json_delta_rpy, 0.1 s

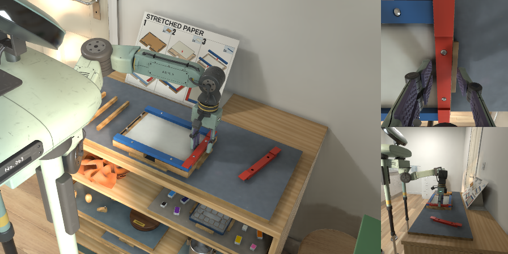R 650 -198 67, -5 -1 -100, 7 -100 0, 40. Base. Camera -294 -657 981, 69 37 -63, 53 -84 8

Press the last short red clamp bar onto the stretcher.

{}
